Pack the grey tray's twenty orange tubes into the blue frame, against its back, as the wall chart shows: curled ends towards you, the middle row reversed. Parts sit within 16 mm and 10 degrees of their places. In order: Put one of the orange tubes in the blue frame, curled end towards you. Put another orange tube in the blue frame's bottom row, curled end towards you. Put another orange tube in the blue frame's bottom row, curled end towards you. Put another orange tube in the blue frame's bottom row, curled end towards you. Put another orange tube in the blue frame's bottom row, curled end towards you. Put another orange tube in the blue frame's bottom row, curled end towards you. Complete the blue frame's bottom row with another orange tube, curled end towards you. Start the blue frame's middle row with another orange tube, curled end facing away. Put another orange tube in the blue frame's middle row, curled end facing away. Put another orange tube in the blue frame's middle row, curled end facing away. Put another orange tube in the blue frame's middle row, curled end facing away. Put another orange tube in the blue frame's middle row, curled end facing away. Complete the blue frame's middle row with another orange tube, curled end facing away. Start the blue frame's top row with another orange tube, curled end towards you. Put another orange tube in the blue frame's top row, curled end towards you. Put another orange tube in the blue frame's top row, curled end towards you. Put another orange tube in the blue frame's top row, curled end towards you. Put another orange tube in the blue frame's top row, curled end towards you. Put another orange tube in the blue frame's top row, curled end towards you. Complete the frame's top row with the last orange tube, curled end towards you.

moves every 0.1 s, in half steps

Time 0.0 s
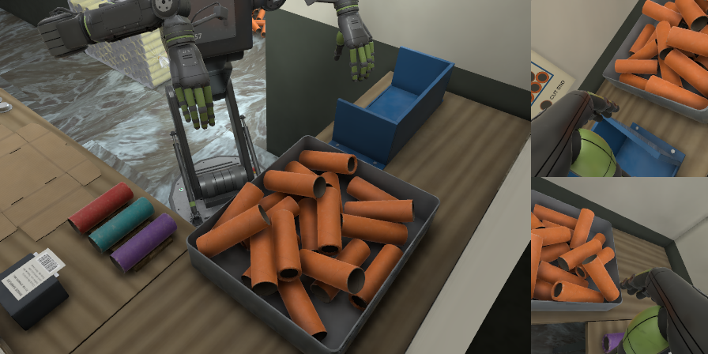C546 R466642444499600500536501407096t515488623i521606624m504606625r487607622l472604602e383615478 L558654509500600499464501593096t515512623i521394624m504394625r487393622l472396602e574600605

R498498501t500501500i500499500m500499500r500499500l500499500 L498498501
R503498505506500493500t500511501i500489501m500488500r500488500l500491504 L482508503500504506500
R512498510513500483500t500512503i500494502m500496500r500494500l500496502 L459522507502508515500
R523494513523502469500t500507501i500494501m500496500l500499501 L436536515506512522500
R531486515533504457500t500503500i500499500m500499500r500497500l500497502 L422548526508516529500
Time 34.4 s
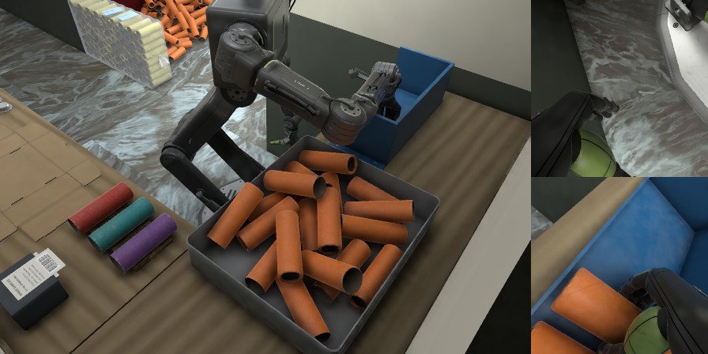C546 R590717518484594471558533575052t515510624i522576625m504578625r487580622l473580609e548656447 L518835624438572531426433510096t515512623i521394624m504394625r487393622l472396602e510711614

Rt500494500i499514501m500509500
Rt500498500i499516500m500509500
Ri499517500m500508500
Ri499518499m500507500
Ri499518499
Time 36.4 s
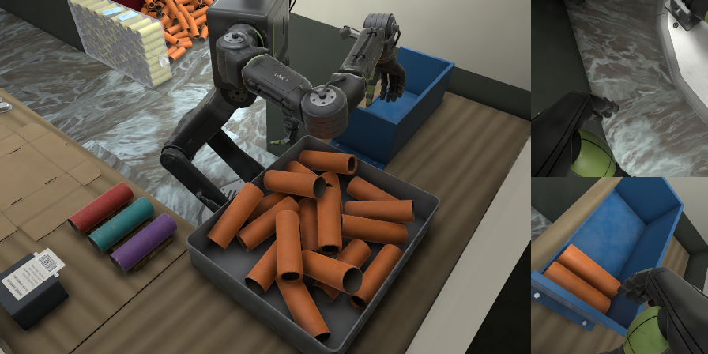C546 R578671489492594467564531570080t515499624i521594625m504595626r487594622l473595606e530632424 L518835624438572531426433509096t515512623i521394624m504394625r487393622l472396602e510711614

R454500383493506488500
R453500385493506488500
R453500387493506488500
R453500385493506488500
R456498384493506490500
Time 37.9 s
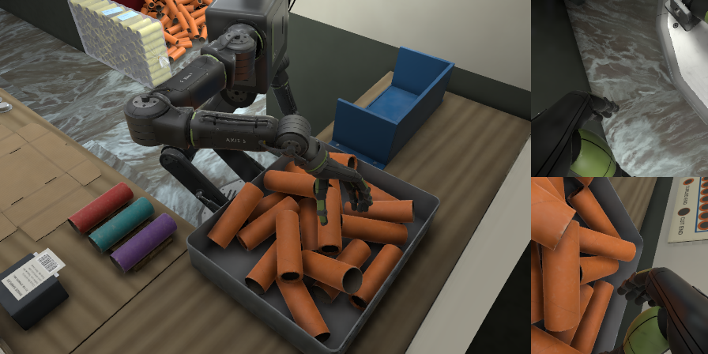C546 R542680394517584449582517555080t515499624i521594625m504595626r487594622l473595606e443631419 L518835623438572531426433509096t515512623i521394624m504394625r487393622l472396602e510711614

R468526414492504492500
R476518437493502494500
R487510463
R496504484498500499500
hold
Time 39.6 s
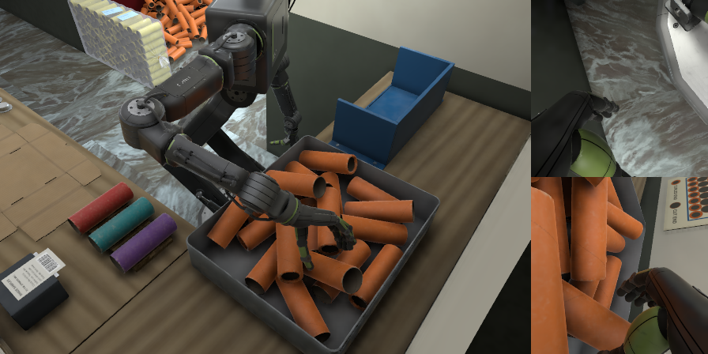C546 R534692377533582454580502560073t515503624i521591625m504591626r487591621l473593608e439636422 L518835623438572531426433509096t515512623i521394624m504394625r487393622l472396602e510711614

R513560483503496497500t500512500i500488500m500488500r500488500l500486501
R514542487t500512500i500488500m500488500r500488500
R508522494t500503500i500498500m500499499r500495500l500496500
R504506499t501511499i500496500m500499499l500498500
Rt501521497i500492499m500497499r500497500l500499500
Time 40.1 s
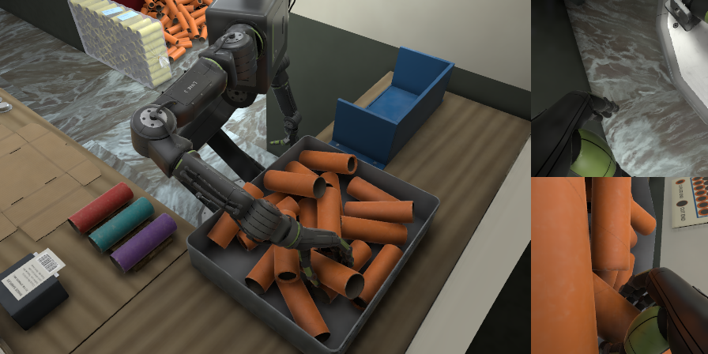C546 R536703374535582455579500562052t515513624i521580625m504581625r487580622l473580609e444639419 L518835623438572531426433509096t515512623i521394624m504394625r487393622l472396602e510711614

Rt501525495i500488498m500494499
hold
Rt501526495i500486498m500491499r501495499l500496500
R501498502t501525495
Rt501524495l500498500
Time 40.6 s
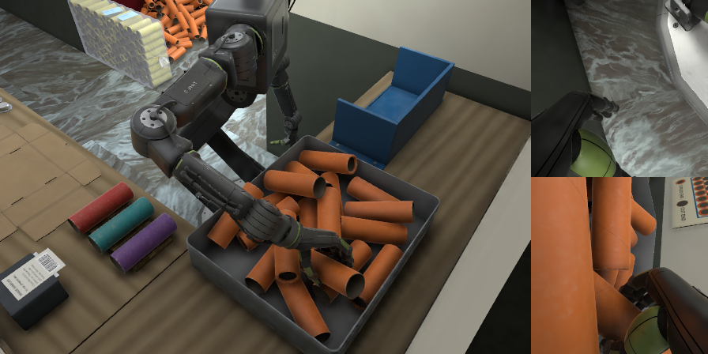C546 R536703374535582455579500562047t516516624i521577625m504579625r487580621l473577609e444639419 L518835623438572531426433509096t515512623i521394624m504394625r487393622l472396602e510711614

R501486502t501521496i499490499m500494499r500497500l500498500
R498464506t500518497i499491499m500495499
R503444519t499516497i499492499m500496499l500499500
R513430537t498514498i500493499
R521426552t498513498
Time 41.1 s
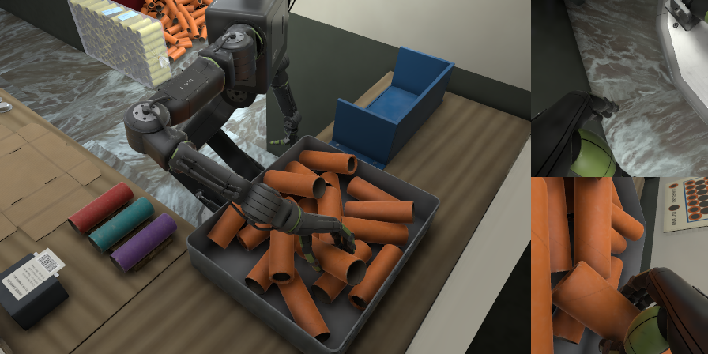C546 R537692378535582455579500562048t516515624i521577625m504579625r487579622l472577609e440636421 L518835623438572531426433509096t515512623i521394624m504394625r487393622l472396602e510711614

R526430563
R525442559t499515498e490494507
R519458543t499516497
R514472525l501499500
Ri500492499
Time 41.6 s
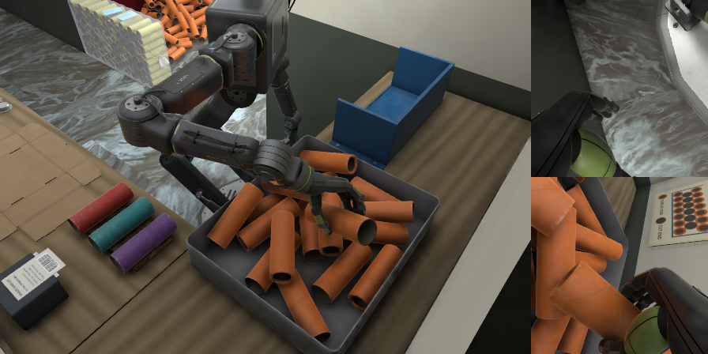C546 R541678390535582455579500562048t516515624i521577625m504579625r487579622l473577609e438634422 L518835623438572531426433509096t515512623i521394624m504394625r487393622l472396602e510711614

R503496505t498517497
Rt498519497i500491499m501495499
hold
R509494513
R517486534501500504500
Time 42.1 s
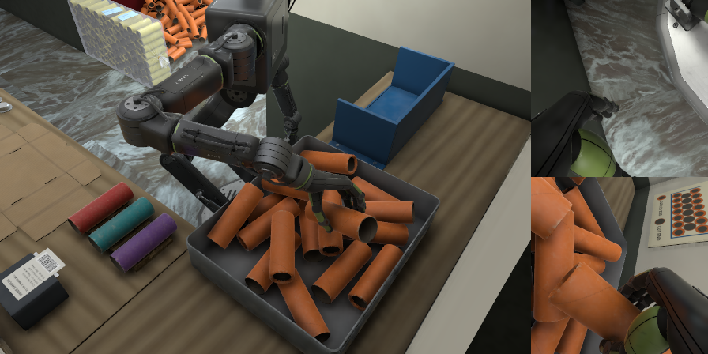C546 R542678392535582455579500562048t516515624i521577625m504579625r487580622l473577609e438634422 L518835623438572531426433509096t515512623i521394624m504394625r487393622l472396602e510711614

R527474559501500511500
R537464583501500513500t499517497i500492499
R544462602502500515500
R549468614501500517500
R551476614501500519500
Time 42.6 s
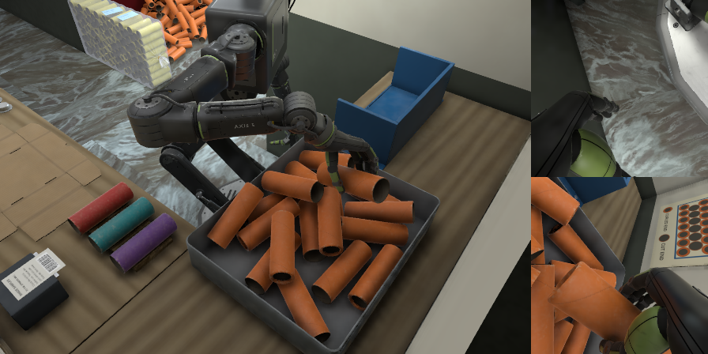C546 R551670415525586456578509562048t516515624i521577625m504579625r487580622l473577609e448631417 L518835624438572531426433509096t515512623i521394624m504394625r487393622l472396602e510711614

R552486617501500519500
R551492616501500519500
R551496620501498519500
R552498618501498517500e654508485
R549498620501498519500e661496504 Le501500498
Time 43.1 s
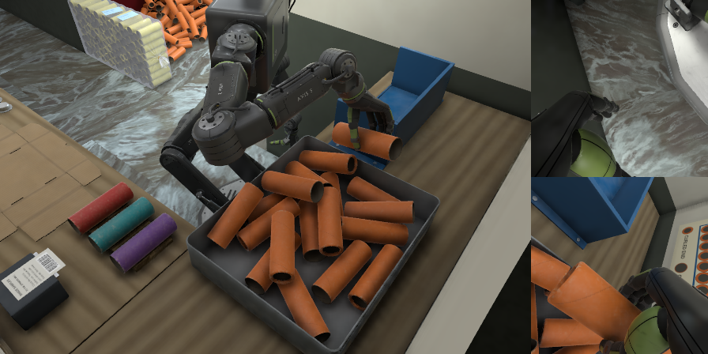C546 R564668447510590456575522563048t516515624i521577625m504579625r487580622l473577609e483634408 L518835623438572531426433509096t515512623i521394624m504394625r487393622l472396602e511711613

R549498620499498518500e666492524
R549500620499498518500e662490543
R549498622499496518500
R549498620499496518500
R548498619497496518500
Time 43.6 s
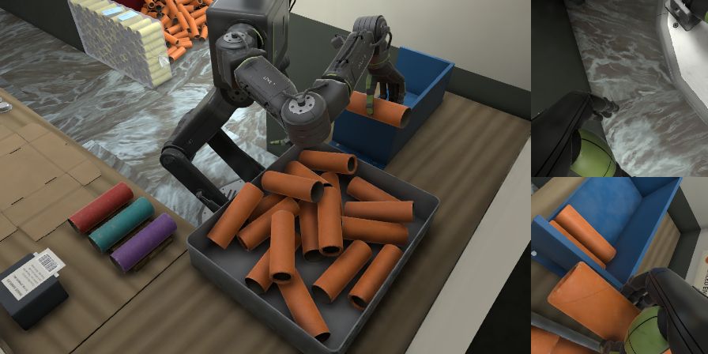C546 R577668479494589455568537564048t516515624i521577625m504579625r487580622l473577609e526632421 L518835624438572531426433509096t515512623i521394624m504394625r487393622l472396602e510711614

R547498621497496518500
R547498621497494518500
R546500619497494518500
R546502617497494518500e574484621
R546508617497494518500
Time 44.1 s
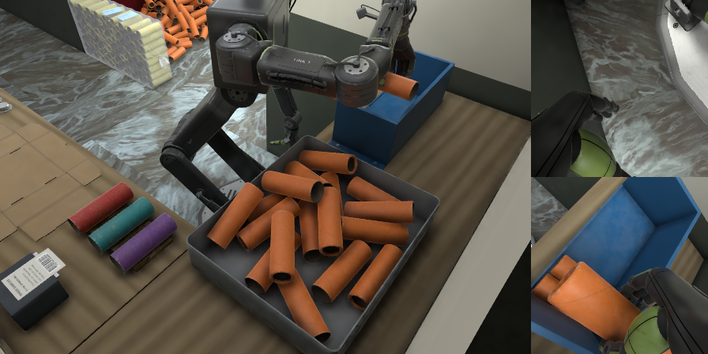C546 R589668511480585451557551565048t516515624i521577625m504579625r487580622l473577609e554628452 L518835623438572531426433510096t515512623i521394624m504394625r487393622l472396602e510711614

R540534603498494516500
R528572577497494512500
R517598544
R506606514
R501592498502500499500e498548499
